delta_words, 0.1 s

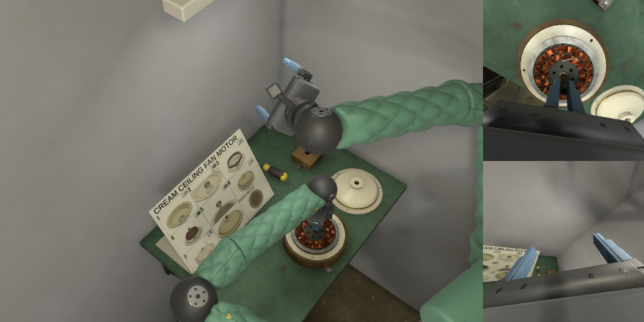R 39 775 782, -36 31 88, 52 -72 46, 110. L 181 1426 804, 0 100 0, 28 0 96, 14. Camera 2392, -4 80 60, 100 4 0

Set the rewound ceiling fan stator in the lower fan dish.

R near 1 L down 1 near 1 tipaway 0 open 22
